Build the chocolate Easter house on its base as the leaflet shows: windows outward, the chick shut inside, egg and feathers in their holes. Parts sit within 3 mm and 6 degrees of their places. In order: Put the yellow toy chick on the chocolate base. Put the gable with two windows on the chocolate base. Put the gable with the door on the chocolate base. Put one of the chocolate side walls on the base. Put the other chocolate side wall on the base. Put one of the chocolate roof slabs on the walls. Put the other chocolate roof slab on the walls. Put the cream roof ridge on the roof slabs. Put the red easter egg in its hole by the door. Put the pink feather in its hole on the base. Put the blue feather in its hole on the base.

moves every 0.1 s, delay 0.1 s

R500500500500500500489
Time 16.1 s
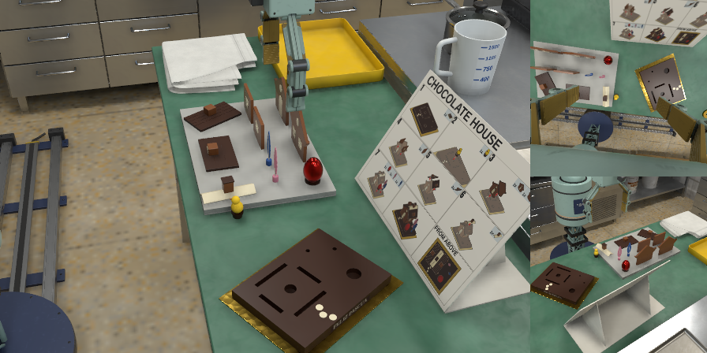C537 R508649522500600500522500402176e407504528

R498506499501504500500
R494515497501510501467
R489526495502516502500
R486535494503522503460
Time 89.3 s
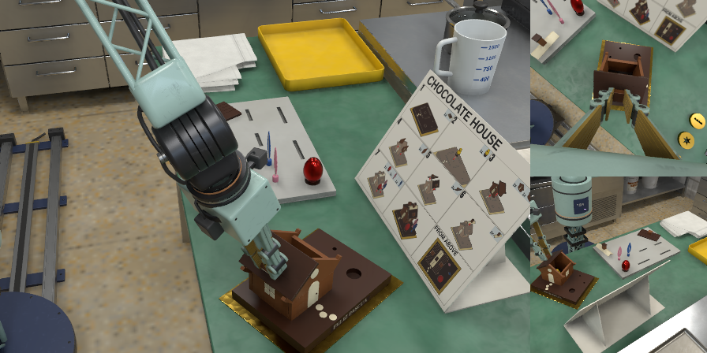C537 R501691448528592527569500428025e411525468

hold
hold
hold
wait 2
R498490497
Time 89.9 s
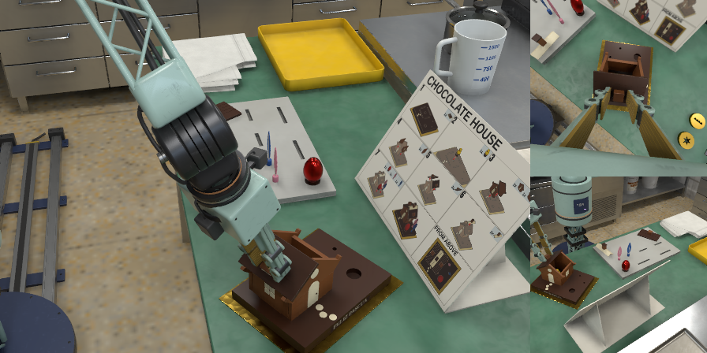C537 R501691448528592527569500428041e411525468

R495479497
R493468508499497500500
R494466522497494500500
R492473538496491500500
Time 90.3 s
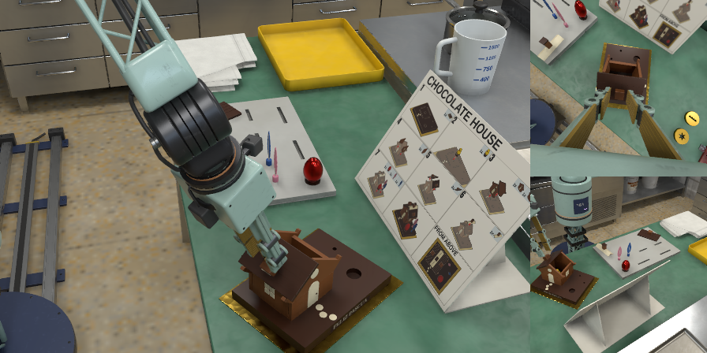C537 R499683448528592527570499429041e407520471

R490484548495488500503
R490495553494487500500
R489500555494487500504
R488503554495487501500
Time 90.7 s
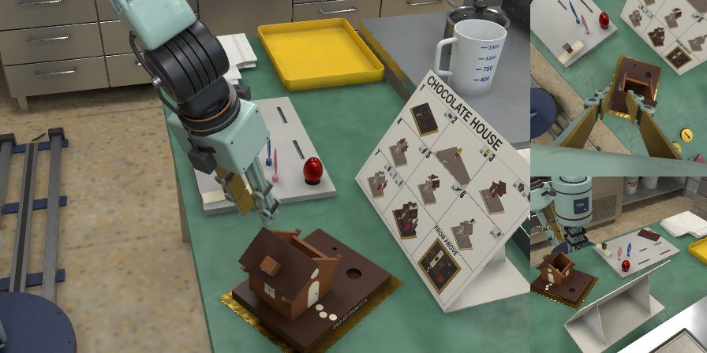C537 R495675468525594523581493441044e402510486

R488506553496486501500
R488508553496486501500
R489509553496487501500
R488509553496487501500
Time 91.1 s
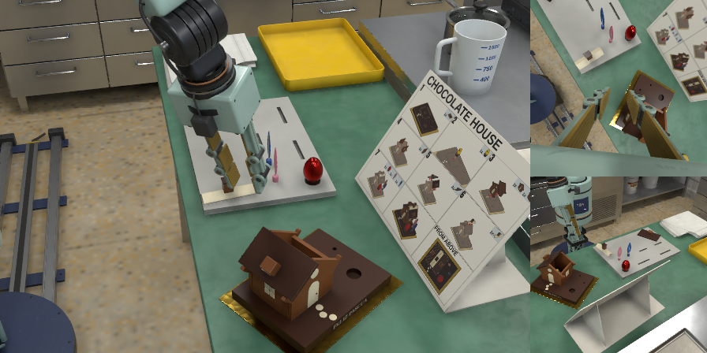C537 R490677491521596519591488459045e402505500

R488510553496487501504
R489509553496487500500
R489509553496486501500
R488509553497486501500
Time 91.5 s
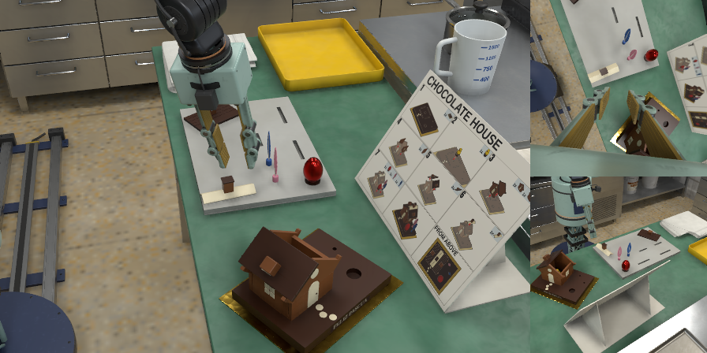C537 R485682518517597515597486482049e404503519

R489510553497487501500
R488509552497487501500
R488509553497487502503
R488509552497487502500
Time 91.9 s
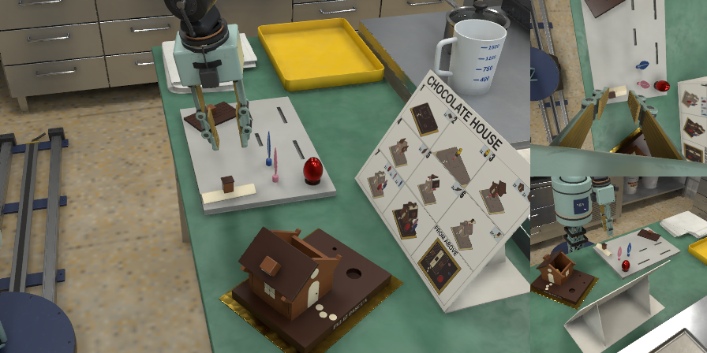C537 R480686538513598511599486500049e405503530

R489510553497486502500
R489510553498486502500
R489509553498487502500
R489509552498487501500
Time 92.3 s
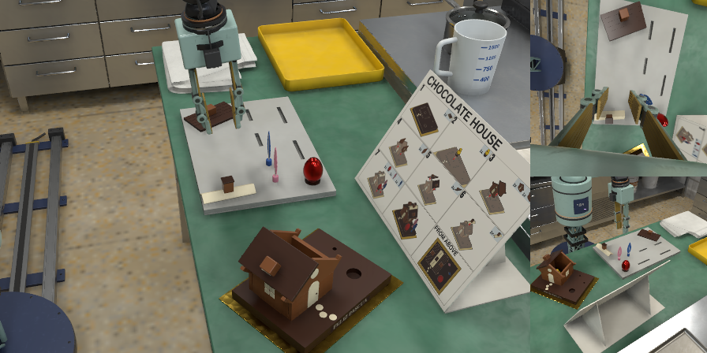C537 R476690561509599507597490521052e407505547

R488509553498487502504
R488510553499487502500
R488511553499486502505
R489511552499486502500
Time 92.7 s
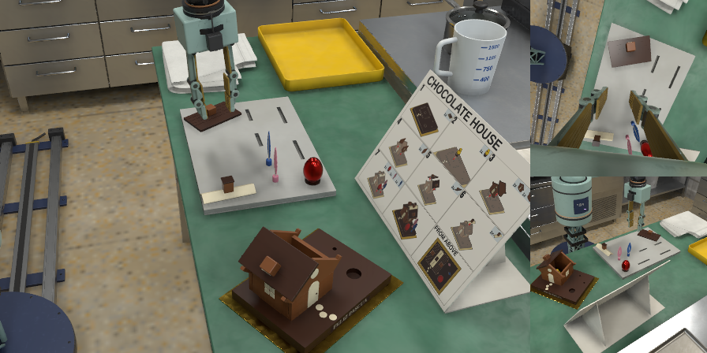C537 R471694585505600503591494540056e408509563

R489512552499487503500
R489514547499488503500
R491514541500490502500
R494515526501494501500
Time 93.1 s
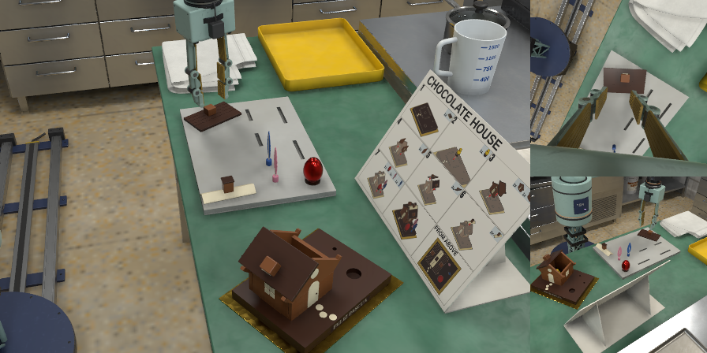C537 R466700607501600499581499558057e409515580

R497513512501497501500
R499509503
R500504501
R500501500502500500500
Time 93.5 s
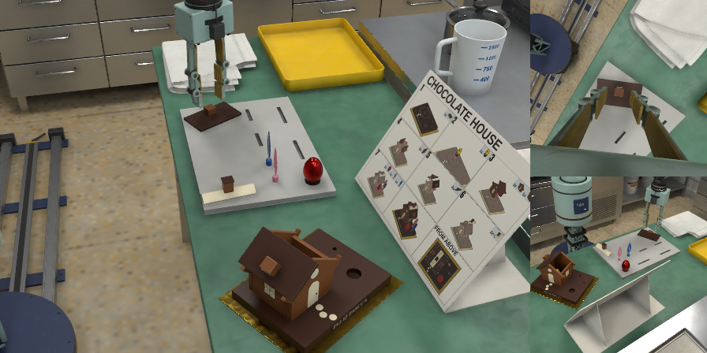C537 R464705614500600498577501563057e411519587

R501500500
hold
hold
hold
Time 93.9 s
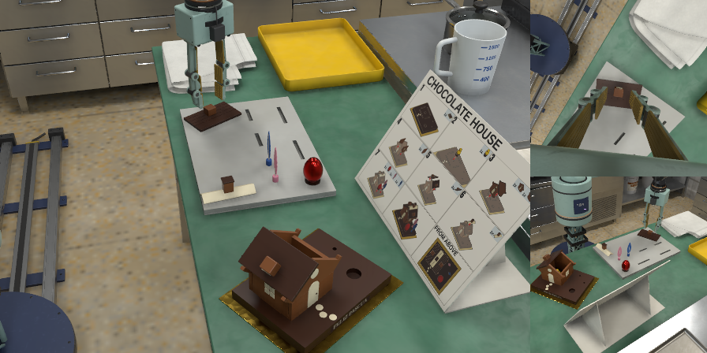C537 R465705614500600500577500563057e412519586

R500509500500501500494
R500518501500501499484
R501521501
R500515500
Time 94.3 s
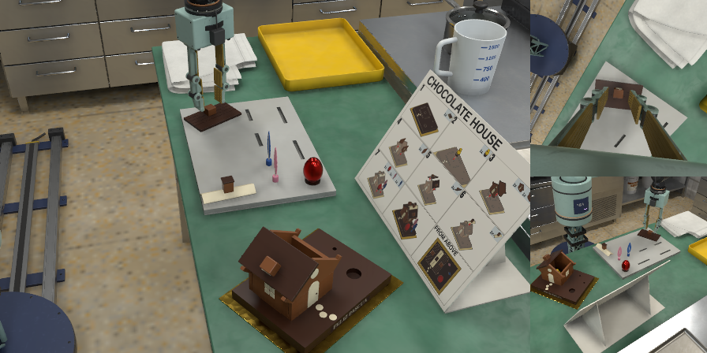C537 R465709615500600500578500563046e414522587

R500508499500500500500
hold
R500500500
R500500500500500500494
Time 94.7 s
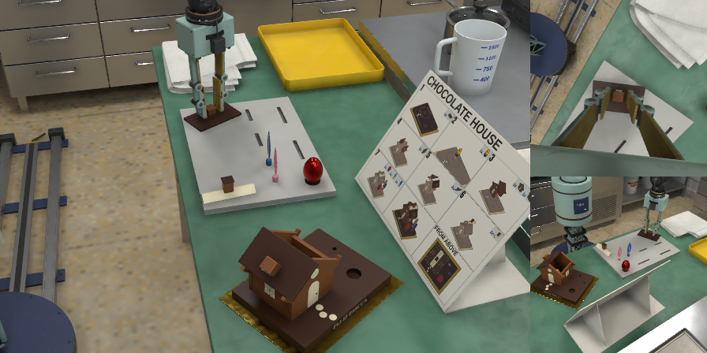C537 R465714614500600500578500563041e416525589

R500500500
hold
hold
R500500500500500500486
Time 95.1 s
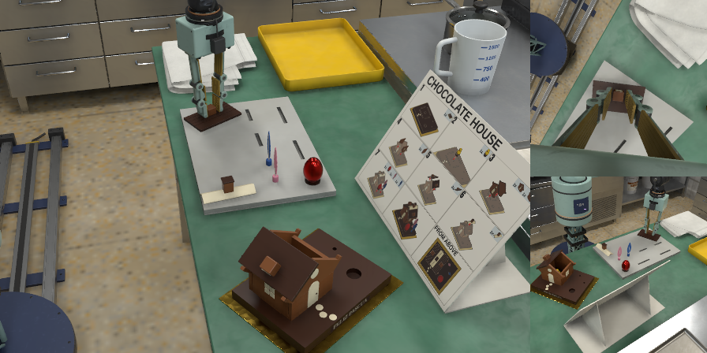C537 R465714614500600500578500563035e416525589

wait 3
R500500500500500500494
hold
hold
R500490500
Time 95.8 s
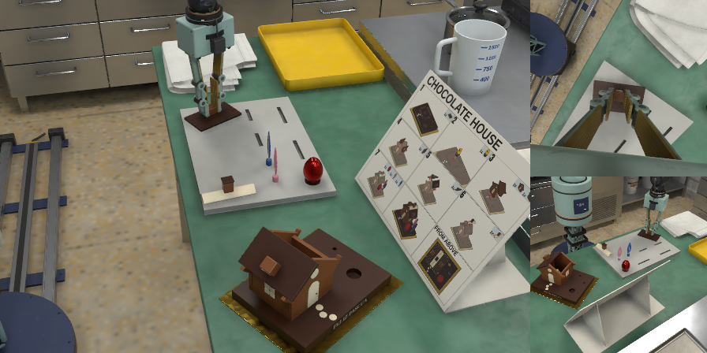C537 R465714614500600500578500563025e416525589

R501478499
R502465493500502500500
R506458486499505501500
R510458476497507503500
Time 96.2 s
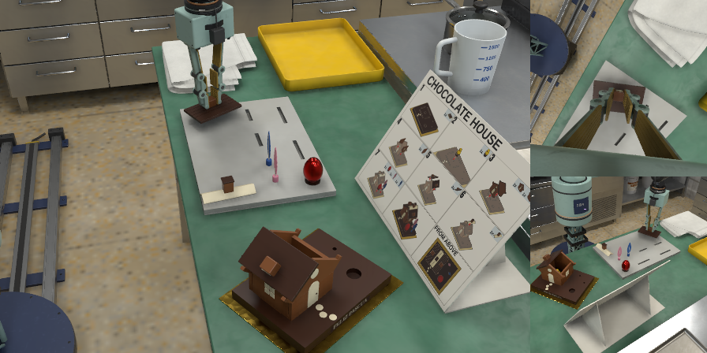C537 R465705613501600500579499562025e411519585

R515464468496509504500
R519472461495512504500
R520477456495513504500
R521482454494513504500
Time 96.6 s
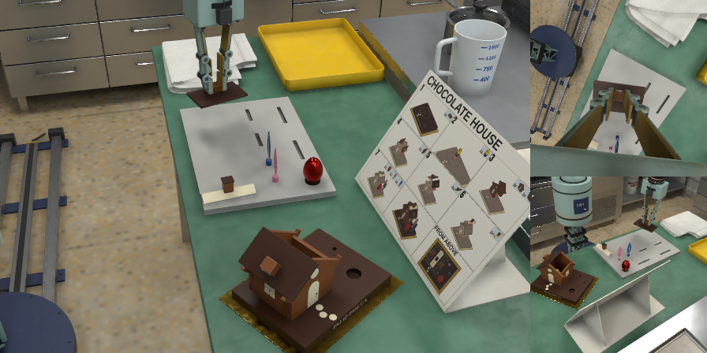C537 R471689600496600497586505550025e407511574

R521486452493514504500
R521491451492514503500
R522493451492514502500
R522494451492514502500
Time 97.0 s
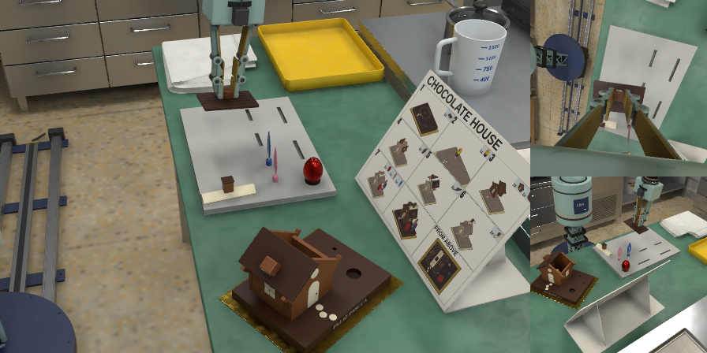C537 R479682580489599491594513531025e412512564

R522494451491514502500
R522496451491514502500
R522496451491514502500
R522495450491513501500
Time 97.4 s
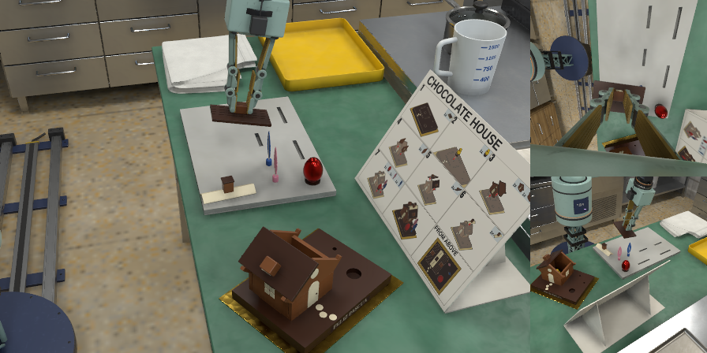C537 R489679559482597485598519508025e419516554

R521495450491513501500
R521495450490513500500
R522496451490513500500
R522495451489513500500
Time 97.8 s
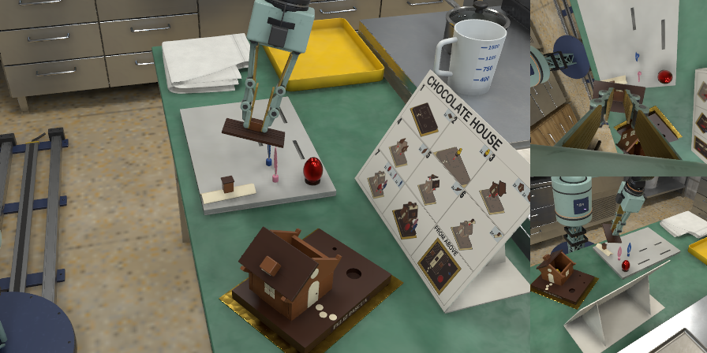C537 R498677537476595479597521485025e427522545

R522495451489513501500
R521496451490513500500
R522497450489513500500
R522497450489512499500
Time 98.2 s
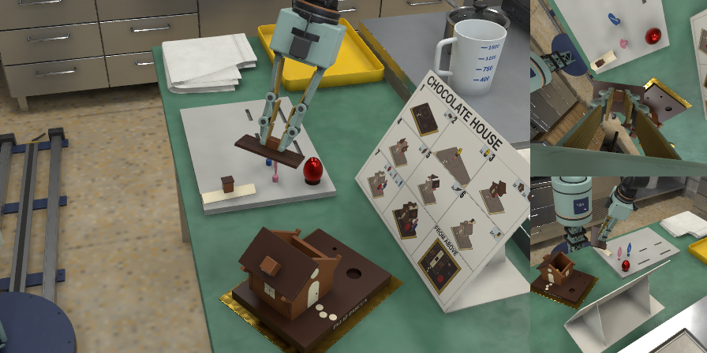C537 R507674516470591473591519463025e435530536

R522499450489512499500
R521501450489512499500
R522505451488511499500
R521510452488511499500
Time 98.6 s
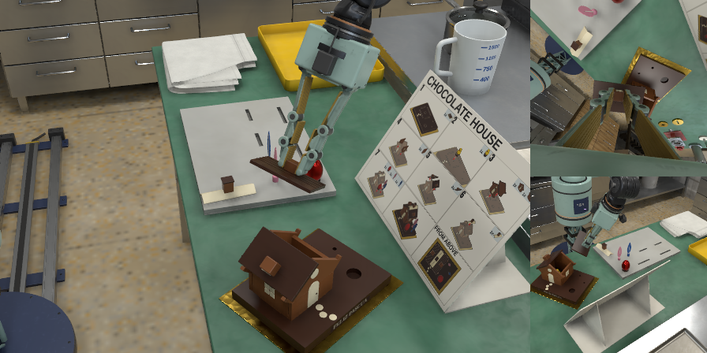C537 R517673491463587467580512441025e446545524

R521517454488510499500
R516526463490508499500
R511531475492505499500
R504526486
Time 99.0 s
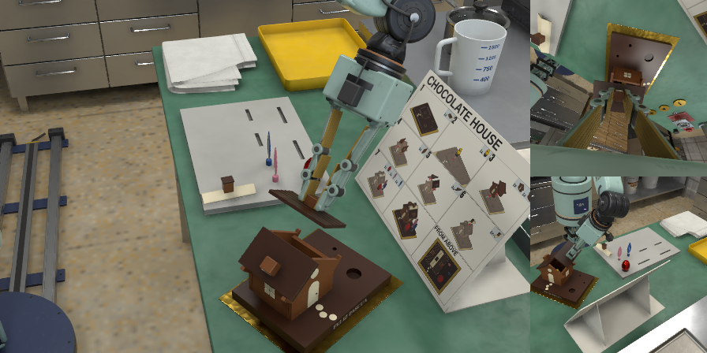C537 R524680475458583463571504429025e454558518

R500518493
R498510497499499498500
R500504499
R500501500
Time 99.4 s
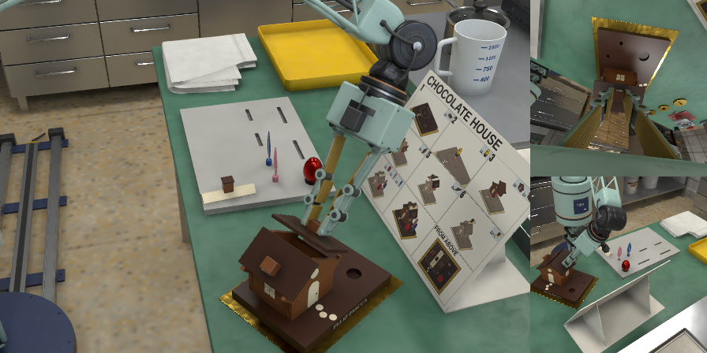C537 R525688471458581459570500429025e457563517

hold
hold
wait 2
R499500499
R498501499500501500500
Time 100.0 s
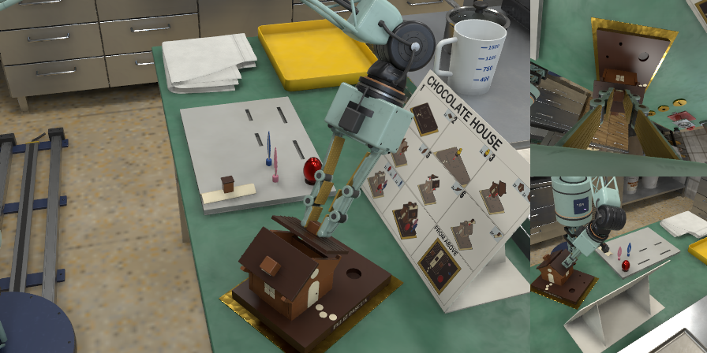C537 R525689471459582460570500429025e456563517

R497502499
R498503498
R498503498
R499503498
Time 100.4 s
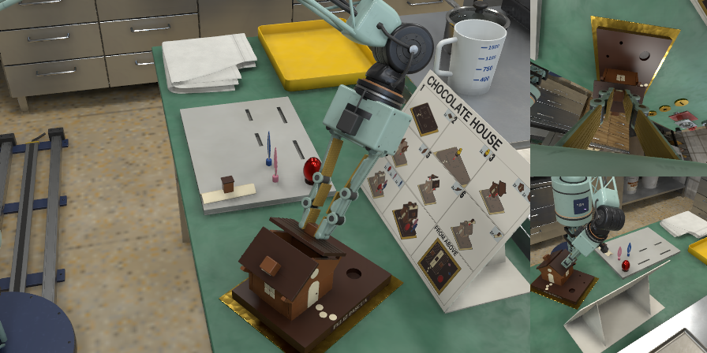C537 R524690470459582460569500428025e456563516

R499503498
R499503499
R498503499
R498503498
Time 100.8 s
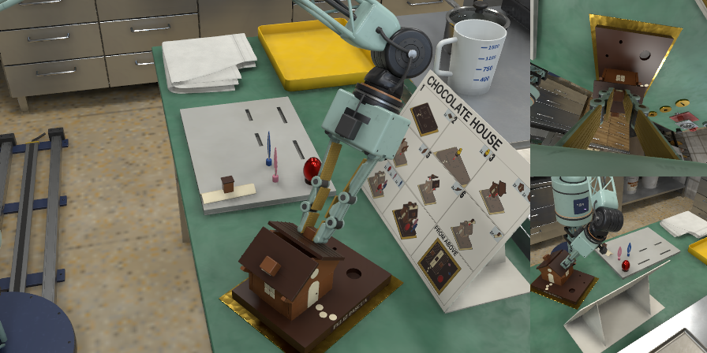C537 R523691469459582460569500428025e456563516

R498502498
R499501500
hold
hold
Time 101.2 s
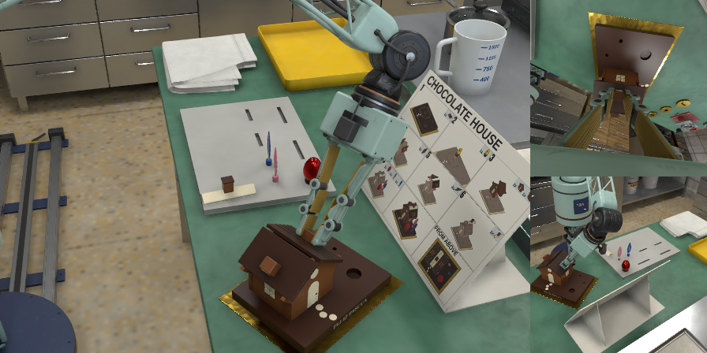C537 R522692469459582460569500428025e456563515

hold
R500501499500500501516
hold
hold
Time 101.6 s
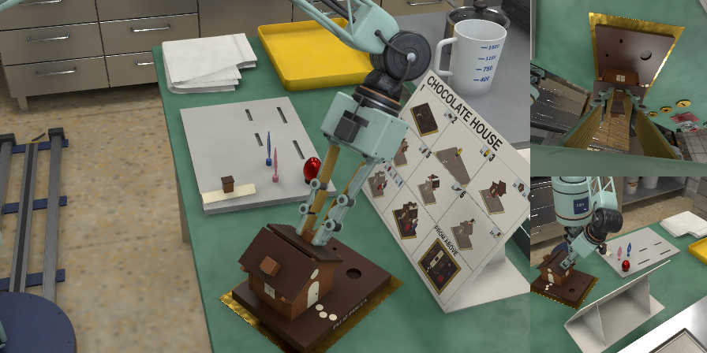C537 R523692469458582460570500428025e457563515

R499500500
hold
hold
hold
